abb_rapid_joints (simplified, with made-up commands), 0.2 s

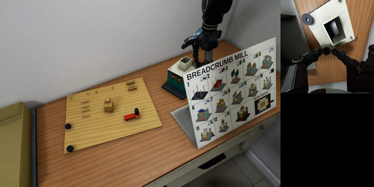R joints 13 39 -8 108 10 30 -14, 680 -206 147, 6 -2 -100, 98 -21 6, 29, tips 0 -27 175, 30 124 157, 0 25 178, -30 122 159. Torso joints 626. Base. Camera 220 311 653, 62 -25 -74, -45 -89 -8
MoveAbsJ [12.5,39.4,-7.5,107.8,9.7,29.9,-14.4], v10, fine, tool0;
g_MoveTo 29.2;
Set_thumb [0.0,-27.4,175.3];
Set_index [30.3,124.3,156.8];
Set_middle [0.0,25.1,178.1];
Set_ring [-30.3,122.4,159.1];
Set_torso [626.4];
Set_base [0.0,0.0,0.0];

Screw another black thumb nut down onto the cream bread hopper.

MoveAbsJ [13.9,39.4,-6.0,107.8,8.4,29.8,-18.4], v30, fine, tool0;
g_MoveTo 30.0;
Set_thumb [0.0,-27.7,175.1];
Set_index [30.3,123.8,157.4];
Set_middle [0.0,25.5,178.2];
Set_ring [-30.3,125.6,156.0];
